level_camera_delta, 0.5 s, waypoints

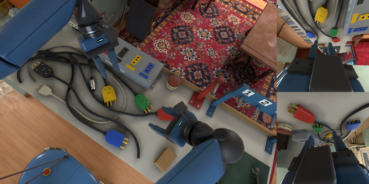R 143 512 137, -44 77 46, -61 12 -79, 65. L -34 428 266, 32 86 -39, 83 -6 56, 34. Camera 1485, 12 90 41, 99 -13 0

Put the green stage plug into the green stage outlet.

R479526560510520530500 L540491500470478505500
